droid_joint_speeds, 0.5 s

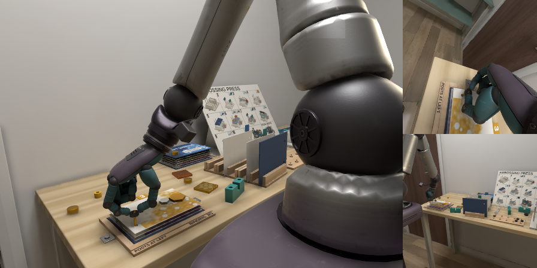R joints 30 26 27 128 57 28 -124, 397 82 46, 0 0 -100, 40 92 0, 4, tips 18 33 106, 18 60 108, 6 44 68, -10 41 61, -22 40 55. Torso joints 627. Base. Camera -23 296 298, 71 -67 -21, -69 -72 -3

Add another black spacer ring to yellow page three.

[-0.02, 0.11, -0.02, -0.01, 0.10, -0.06, -0.15, 0.99, 0.000, 0.000, 0.000, 0.000, 0.000, 0.000, 0.000, 0.000, 0.000, 0.000, 0.000, 0.000, 0.000, 0.000, 0.000, 0.000, 0.000, 0.000, 0.000]
